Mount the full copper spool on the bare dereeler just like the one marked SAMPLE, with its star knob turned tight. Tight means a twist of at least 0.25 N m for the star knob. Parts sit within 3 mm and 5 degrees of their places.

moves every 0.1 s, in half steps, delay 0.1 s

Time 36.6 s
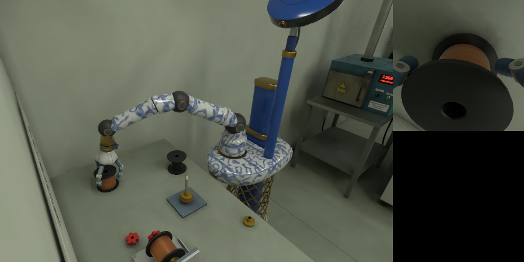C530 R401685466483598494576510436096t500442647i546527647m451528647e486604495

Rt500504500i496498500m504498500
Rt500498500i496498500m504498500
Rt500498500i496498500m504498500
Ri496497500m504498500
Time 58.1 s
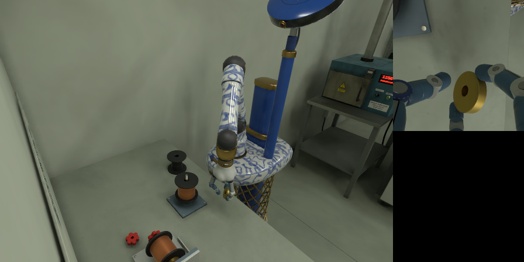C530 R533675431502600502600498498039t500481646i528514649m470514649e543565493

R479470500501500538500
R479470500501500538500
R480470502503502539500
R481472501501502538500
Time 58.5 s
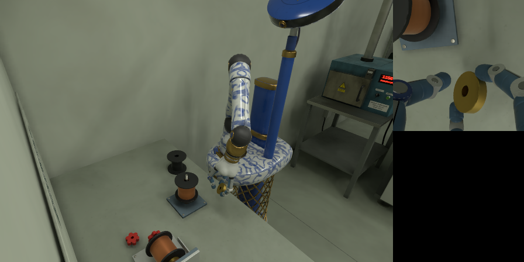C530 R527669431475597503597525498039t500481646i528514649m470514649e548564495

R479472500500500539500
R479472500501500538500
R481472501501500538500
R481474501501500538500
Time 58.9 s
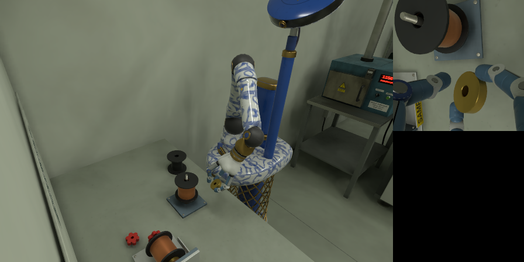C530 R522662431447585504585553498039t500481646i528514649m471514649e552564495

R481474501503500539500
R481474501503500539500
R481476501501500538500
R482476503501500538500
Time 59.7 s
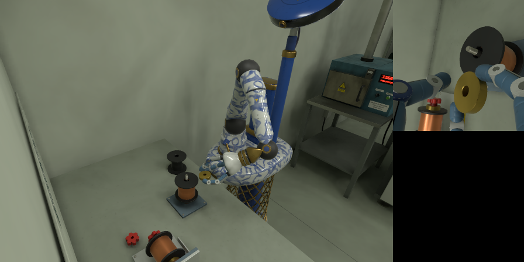C530 R512650431411545506545590499039t500481646i528514649m471514649e556567486

R487486502500500523500
R493490500501500514500
hold
hold
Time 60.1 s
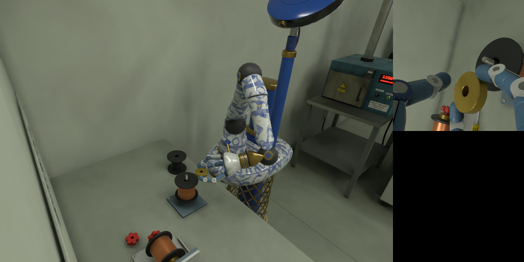C530 R510647431405532506532595499039t500481646i528514649m471514649e557569482

R483502509
R464504519501500498500
R453506526502498497500
R452506528
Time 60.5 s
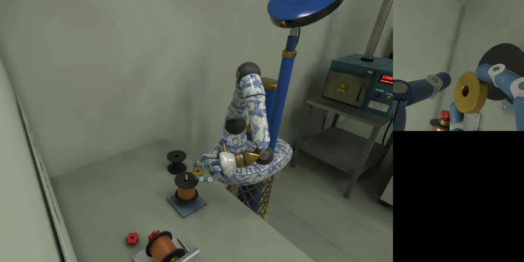C530 R505648434405532506532595500039t500481646i528514649m471514649e556569482

R453504526
R458506522501500498500
R473508515
R492512507
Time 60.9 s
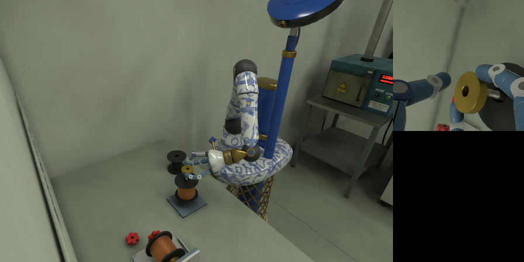C530 R496650439406533506533594501039t500481646i528514649m471514649e553567486

R500514500
R500516500
R500528500
R502540501
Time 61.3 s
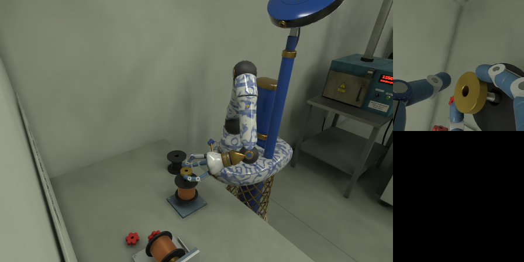C530 R495653439406533505533594501039t500481646i528514649m471514649e552568484

R502540501
R501528503
R500514500
R500504500
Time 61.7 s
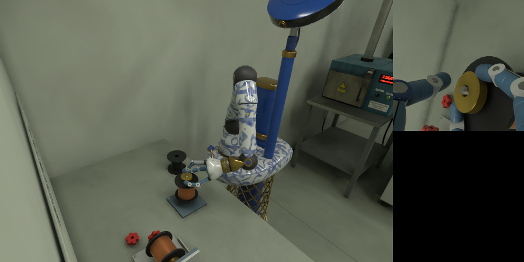C530 R495661439406533506533594501039t500481646i529514649m471515649e552571478

hold
hold
R500498500503498499500i495499499m505499499
Ri500499500m501500500
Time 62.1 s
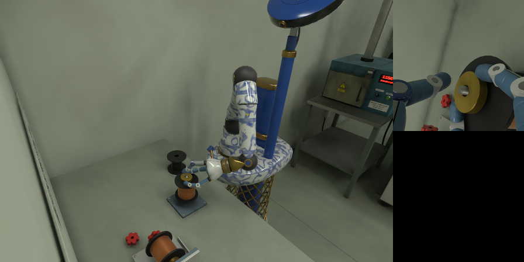C530 R495661439406533505533594501039t500481646i529514649m471515649e552572478

R500496500t500499500i501500500m499501500
Rt500498500i501501500m499501500
R500496500t500497500i501502500m498501500
Rt500496500i502502499m497501499
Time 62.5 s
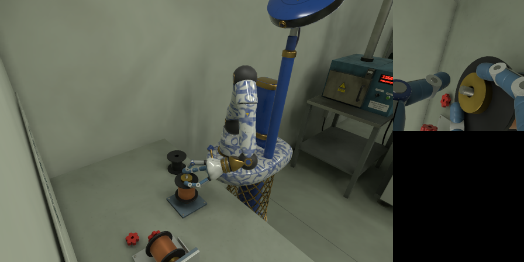C530 R495660439406533505533594502042t500480646i531514649m470515649e552571478

Rt500488500i504504498m495503498
Rt500484500i506505498m493506498
Rt500483500i508506498m492507498
R500500500i504504499m496504499
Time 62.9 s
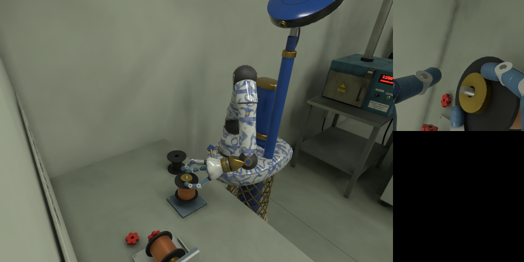C530 R495660439406533505533594502060t500466647i535519648m464519647e552571479

Rt500494500i501502499
R501498498t500504500i496499500m503500500
R510480499t500505500i495498500m505499500
R520460498t500505500
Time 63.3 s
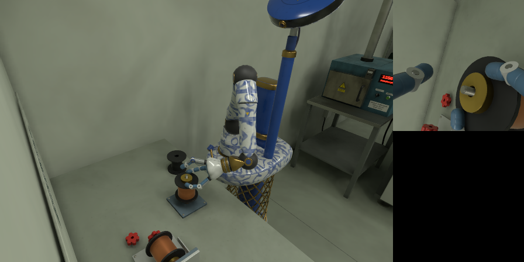C530 R496660439406533505533594502066t500461647i536521647m463521646e552571479

R516446488497500494500t500503500i496497500m504498500
R500444472491502483500t500501500i499499500m501499500
R462462450484506468500t500505499i493496499m506496499
R428488433476508457500t500501500i498499500m502499500
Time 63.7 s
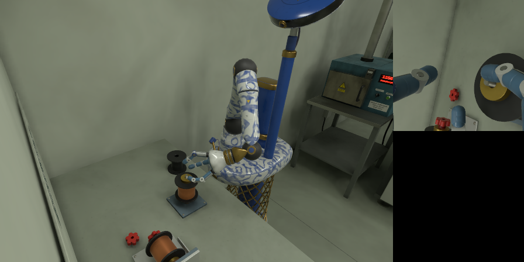C530 R497649435409541504541591498057t500465647i532518647m467519647e553567487

R409516425472508452500t500503499i495497499m504498499
R408538424473508450500t500498500i501501500m500500501
R408556427473510450500
R410566428475510451500t500498501
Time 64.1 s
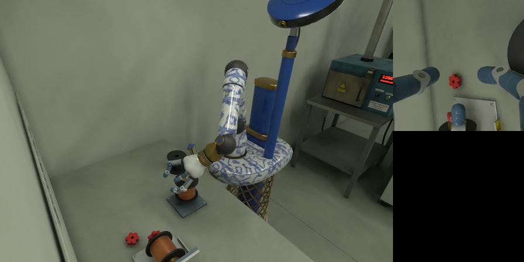C530 R480654419429571501569569479051t500467646i529517646m470517646e544568486

R412570429477510452500
R409570429478512450500
R407566428479516449500
R407562428479516449500
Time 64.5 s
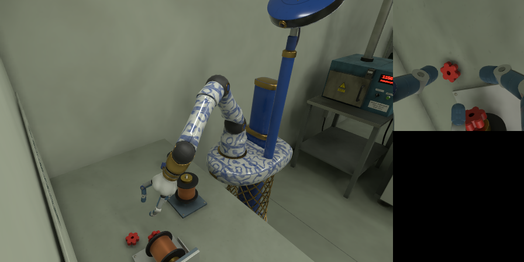C530 R462669403458590494585538463053t500465647i530518646m470517647e525580475

R418564437483514453500
R434568451485512462500
R461566471491506476500
R484558488494502490500
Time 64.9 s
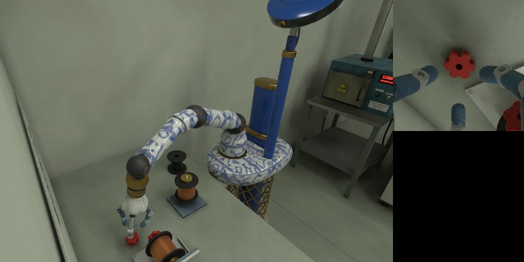C530 R447681390486598488587506452053t500465647i530518646m470517647e503608465

R497534498
hold
R502502501
hold
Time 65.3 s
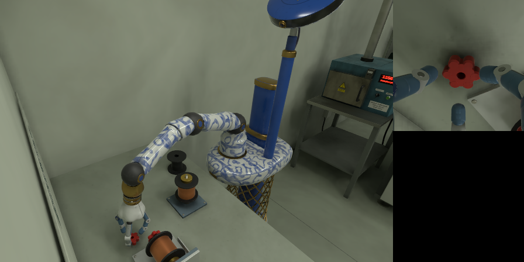C530 R446687390488598486587504452053t500465647i530518646m470517647e500616464

hold
R499514502500498500500t500503500i498499501m504498500
R500528504t500505500i496497501m505497500
R500532504500498500500t500506500i496497500m505497500
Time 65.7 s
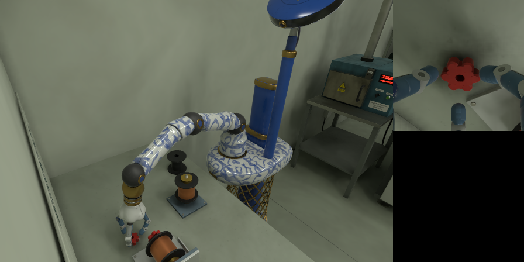C530 R446689390488598486588504452051t500467647i529517647m471516647e500615464

R501526503t500506500i495497500m505497500
R500516500t500505500i495497500m505497500
Rt500505500i495497500m505497500
Rt500501500i495497500m503498500
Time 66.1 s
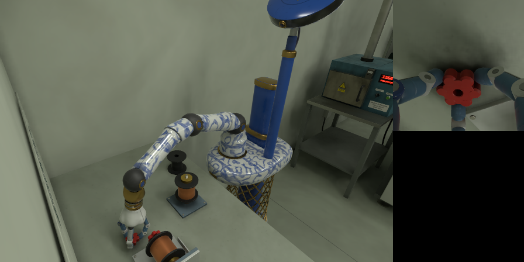C530 R446694390488598486588504453039t500473647i525514647m476513647e499617464

Rt500506497i492495496m509495496
Rt500511495i486492493m515492492
Rt500513495i485492493m516491492
hold
hold
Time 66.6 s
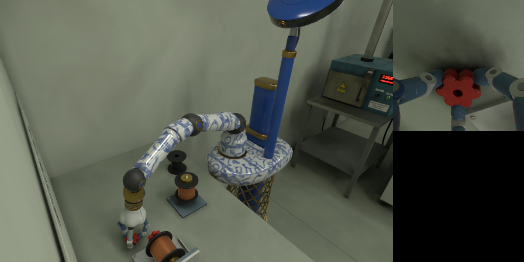C530 R446694390488598486588504453035t500474646i523513646m478512646e499617464

R500490500
R500480500m515491493
R502458504t500512495i485492493
R508440509501504498500i484492493m516490492
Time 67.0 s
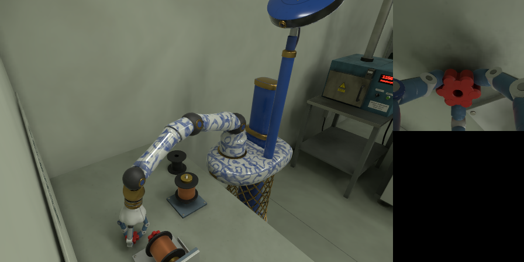C530 R447692390488598486588504453034t500475646i523513646m479512646e499616464

R534430533503520495500
R561432558503538490500t500514495i483491492m518489491
R576434576502546488500t500515494i482490491m519489490
R580438582504550489500t500516493i480489490m520488489
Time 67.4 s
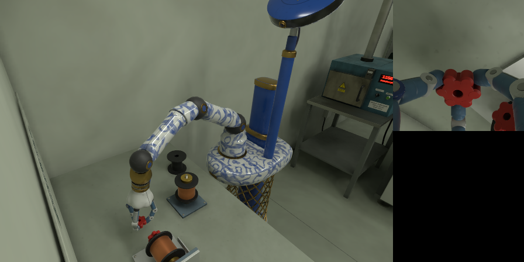C530 R455678399490599489578501437034t500475646i522513646m479512646e503601470

R580438582507550488500
R582438582507550488500
R581438581507550488500
R580440582507550488500
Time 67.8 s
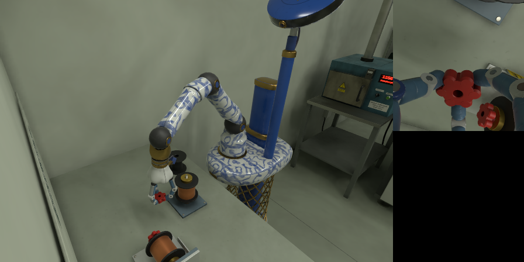C530 R470667414493600493554498416034t500475646i522513646m479512646e516580483

R577442579509550489500
R571446573509546492500
R556458555508534493500
R537472535506522494500
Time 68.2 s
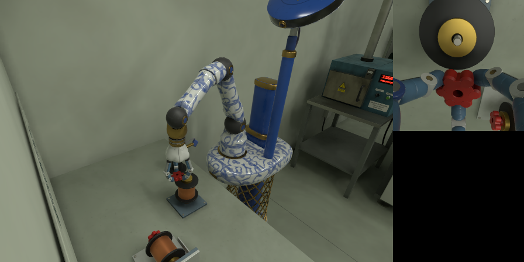C530 R488654433498600499518499402034t500475646i522513646m479512646e530568496

R518488517
hold
hold
hold
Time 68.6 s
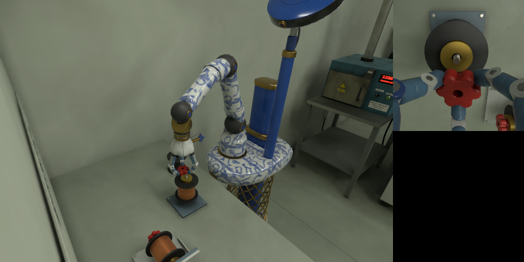C530 R492652436500600501512501401034t500475646i522513646m479512646e535565499

R508504507502500508500
R515508513503500515500
R521508516502498520500i480490490m520487489
R519510515502498520500
